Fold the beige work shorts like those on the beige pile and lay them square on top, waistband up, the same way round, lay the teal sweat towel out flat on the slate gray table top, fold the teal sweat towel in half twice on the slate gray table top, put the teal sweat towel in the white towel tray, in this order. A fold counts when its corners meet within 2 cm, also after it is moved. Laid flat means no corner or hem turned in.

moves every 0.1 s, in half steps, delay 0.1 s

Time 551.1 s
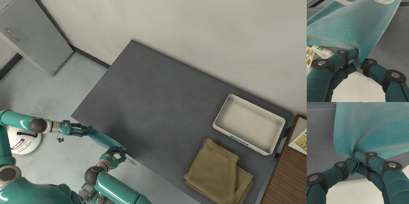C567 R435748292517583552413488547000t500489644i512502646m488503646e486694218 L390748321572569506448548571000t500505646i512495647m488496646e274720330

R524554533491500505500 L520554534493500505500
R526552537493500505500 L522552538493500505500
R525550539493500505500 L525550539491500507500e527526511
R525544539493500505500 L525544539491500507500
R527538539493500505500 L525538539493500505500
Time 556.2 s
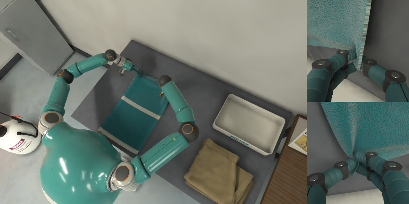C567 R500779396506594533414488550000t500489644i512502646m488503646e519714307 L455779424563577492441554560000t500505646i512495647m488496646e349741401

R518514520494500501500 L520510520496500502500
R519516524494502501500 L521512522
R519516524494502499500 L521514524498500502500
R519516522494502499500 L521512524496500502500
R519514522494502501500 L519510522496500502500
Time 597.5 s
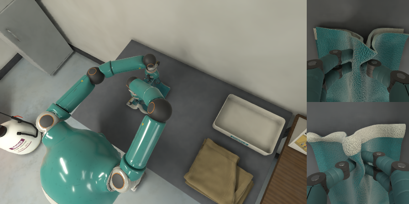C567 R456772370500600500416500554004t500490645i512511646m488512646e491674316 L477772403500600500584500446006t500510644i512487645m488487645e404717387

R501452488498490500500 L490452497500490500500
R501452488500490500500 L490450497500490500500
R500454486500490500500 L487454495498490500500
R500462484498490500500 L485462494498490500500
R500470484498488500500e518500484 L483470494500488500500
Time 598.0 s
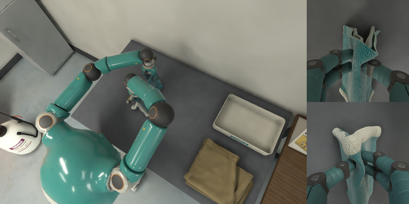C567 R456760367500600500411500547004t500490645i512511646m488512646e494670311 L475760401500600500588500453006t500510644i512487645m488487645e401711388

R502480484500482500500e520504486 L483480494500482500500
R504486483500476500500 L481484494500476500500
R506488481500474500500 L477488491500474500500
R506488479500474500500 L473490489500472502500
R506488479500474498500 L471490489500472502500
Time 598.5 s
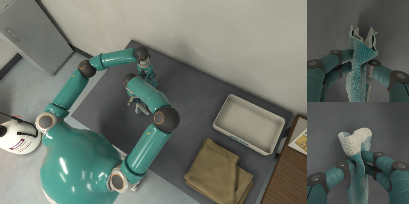C567 R457754362500600500405500530004t500491645i512511646m488512646e499669306 L469754399500600500595500469005t500510644i512488645m488487645e395708391

R508490479498474498500 L470490487500472500500
R508490479498474500500 L468492486500472500500
R507492477500474500500 L466494484498472500500
R507494477500474500500 L466494484498472500500
R508494479498474500500e514498480 L466494484500474502500
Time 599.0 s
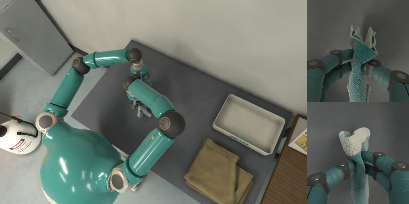C567 R459751356500600500400500503004t500491644i512511646m488512646e504670300 L460751394500600500600500496005t500509644i512488645m488487645e385707396

R508494479498474500500e510496483 L466496482500474502500
R508496479500474500500 L466498482500472500500
R506498481500474500500 L468500484500470500500
R504500481498474500500 L470502481500472502500
R504500483496474500500 L470500481498474502500
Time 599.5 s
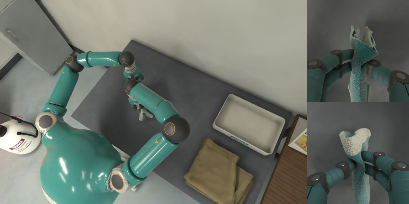C567 R460750352500600501402500481004t500491644i512511646m488512646e507670297 L452750389501600500598499518005t500509644i512488645m488487645e379706399

R504502483496476502500 L469502479496474504500
R502504484496476504500 L469504477496474504500
R504504485496476504500 L469504473499474506500
R504504485496476502500e507506493 L468504471499474506500
R502504486496476502500e505504493 L468504467496474504500
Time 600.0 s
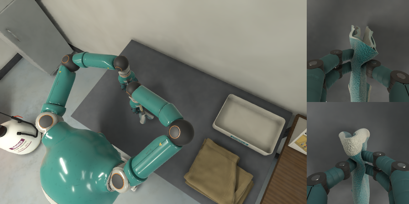C567 R461750348497600498409497459003t500491644i512511646m488512646e510673294 L444750382498600498592503540004t500509643i512488645m488487646e374706400

R501504488496476502500e507506495 L466504468496474504500
R503504490496476504500e508508497 L466504468496474504500
R503504490496476504500 L470506467496474504500
R503506490496476504500 L470506467497474506500t500475485
R503506490496476502500t500527483 L470506469497474506500
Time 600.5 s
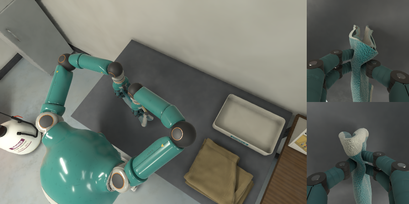C567 R461751345495600495421492439003t500491644i512511646m488512646e512674293 L436751373496600495580507560004t500509643i512488645m488487645e369706401

R503504490496476502500 L472506471496474504500
R503504492496476502500 L475504475496474504500
R503504492496476504500 L477504478497476506500
R503504494496476504500 L482504484497476506500
R505504495496478502500 L484504488496476504500
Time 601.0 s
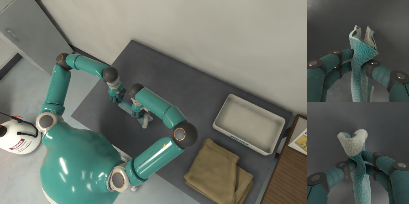C567 R461752342493599491437488423003t500491644i512511646m488512646e514677294 L430751365494599490564511576004t500508643i512488645m488487646e366705402

R506502497496486500500 L487504493498484504500
hold
L494502503
R506502497
hold
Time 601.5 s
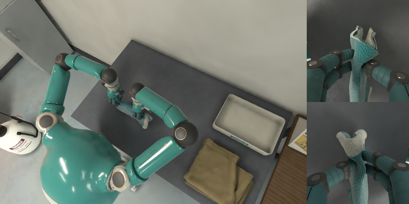C567 R461752342492599488447486417003t500491644i512511646m488512646e514679294 L428752363493599488555514583004t500508643i512488645m488487646e365705402

hold
hold
hold
hold
hold
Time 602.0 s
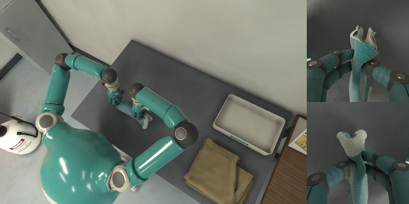C567 R461752342492599488447486417003t500491644i512511646m488512646e514679294 L428752363493599488555514582004t500508643i512488645m488487646e365705402

hold
hold
hold
hold
R506504497494502503500e500500500 L494506503495498505500
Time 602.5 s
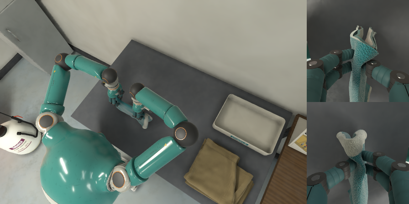C567 R461752342492599488447486417003t500491644i512511646m488512646e514679294 L428752363493599488555514582004t500508643i512488645m488487646e365705402

R504506498491502505500e500504504 L494508503491498507500
R504508498489500505500 L494510503489500509500
R504512498487500508500 L494512501489500509500
R504514496487500508500 L492514501489500509500
R505514495487500506500 L494514501489498509500
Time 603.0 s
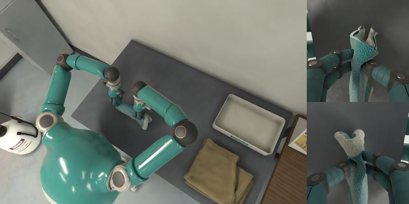C567 R460754341487597481447477418003t500492644i512512646m488513646e515681296 L428753362488597481554523581004t500508643i512488645m488487646e366707402

R506512497487500506500 L494514501487498512500
R506512499489502505500 L495514505489500509500
R506512501491500505500 L497514508491500507500
R511512505492500503500 L499514510493500507500
R513512511494500503500 L502514516495500507500
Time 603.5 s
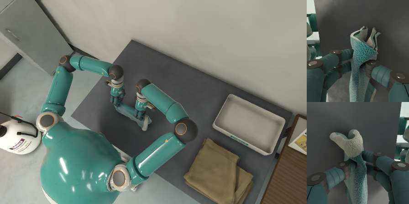C567 R460757341481594471449465421003t500492644i512512646m488513646e515685300 L428756362482594471552534578004t500507643i512487646m488487646e367711402

R518512516494502503500e497508510 L506512519496500504500
R520512518492500503500 L509512523495500505500
R520512518494500501500 L507514525495500507500
R520514520494500501500 L509514527497500506500
R521514522494500501500 L509514527496500504500
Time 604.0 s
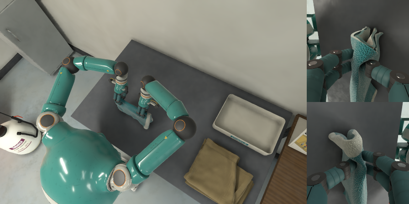C567 R463759346478592467451460423003t500492644i512512646m488513646e514688303 L431759366478592466551540576003t500507643i512487646m488486646e370714402

R523512524496502500500 L509514529496498504500
R523512526496502502500 L512514531496498504500e512494497
R525514525494500501500 L514514531496500504500e513482494
R525516525494500501500 L512516531496500504500
R523518524 L511518529
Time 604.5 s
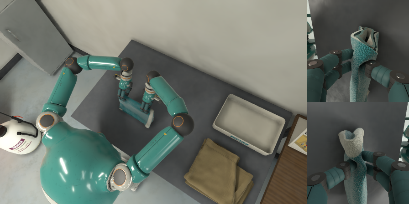C567 R468763353475589463452455425003t500492644i512512646m488513646e512694309 L436762374476589462549545575003t500507643i512487646m488486646e375713401

R523520524496500500500 L511522529498500504500
R523522524496500500500 L512522531498500502500
R523524524 L509526529496500502500
R523526524496502500500e488518519 L509526529496500504500e519504494
R523526522 L509528527e521496493
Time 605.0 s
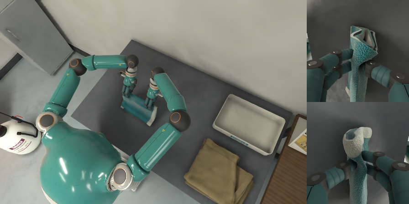C567 R472768360474588460453452426003t500492644i512512646m488513646e509699315 L440768381475588459549548573003t500507642i512487646m488486646e381716399

R523526522496500500500m500476488 L509526527498500504500e523504493
R523526522 L509526527e521512491
R522526520 L509526527498498502500e519514492
R522524520 L509526527
R523528522498500498500 L509530527
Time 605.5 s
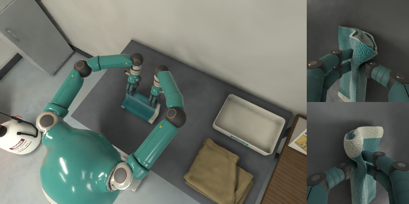C567 R476773366472587458453450427003t500492644i512512646m488513646e506704319 L444773386473587458548550572003t500507642i512487646m488486646e386718397

R523528522 L509528529500500502500
R523526522 L509528527
R522526520498502500500 L507528527500500502500
R520524518 L507526525
R518522516 L507524521500500504500
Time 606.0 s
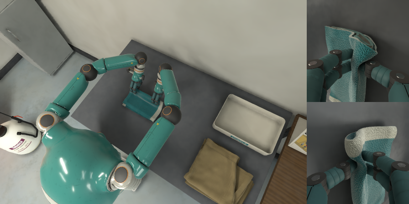C567 R480780372472586457454449428003t500492644i512512646m488513646e501712325 L448780393473586457548551572003t500507642i512487646m488486646e393722393

R518518512 L502520518
R515514508 L500514516
R511510505 L497510510
L495506507
hold
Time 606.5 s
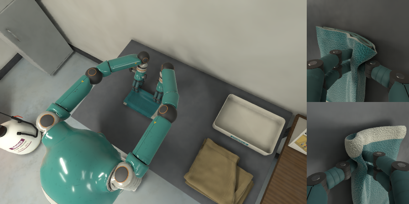C567 R482784376471586457454449428003t500492644i512512646m488513646e497717328 L450784396472586457547551572003t500507642i512487646m488486646e399725390

hold
R510500499t500525484m500477488 L497502506
R510500501502500496500t500515491i500487493m500486493 L497502506502500500500t500487493i500513494m500514493
R510502503t500494499i500504499m500503498 L497502506504500500500t500508501i500496499m500497499
R511502505502502496500t500478502i500517501m500516500 L497500508504498500500t500523503i500484500m500485500
